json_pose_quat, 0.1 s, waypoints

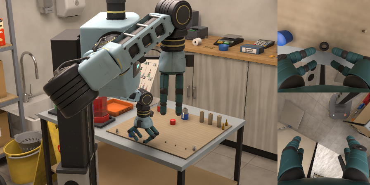R 241 -341 484, 0 0 -100, 0 100 0, 112, tips 19 -66 131, 19 66 131, -19 66 131, -19 -66 131. L 103 353 17, -1 0 -100, 92 -40 -1, 33, tips 18 24 110, 19 -25 110, -19 -24 110, -19 25 110. Base. Camera 256 -1290 839, -10 94 -33, 99 10 -1
{"right": {"position": [0.241, -0.341, 0.484], "rotation": [0.000, 0.000, -1.000, -0.001], "gripper": 0.112, "thumb": [0.019, -0.066, 0.131], "index": [0.019, 0.066, 0.131], "middle": [-0.019, 0.066, 0.131], "ring": [-0.019, -0.066, 0.131]}, "left": {"position": [0.103, 0.353, 0.017], "rotation": [0.002, -0.835, -0.550, 0.002], "gripper": 0.033, "thumb": [0.018, 0.024, 0.110], "index": [0.019, -0.025, 0.110], "middle": [-0.019, -0.024, 0.110], "ring": [-0.019, 0.025, 0.110]}, "base": [0.000, 0.000, 0.000]}

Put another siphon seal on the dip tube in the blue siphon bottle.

{"right": {"rotation": [0.000, 0.000, -1.000, 0.000]}, "left": {"position": [0.103, 0.352, 0.002], "rotation": [0.002, -0.839, -0.544, 0.001], "ring": [-0.019, 0.024, 0.110]}, "base": [0.000, 0.000, -0.001]}
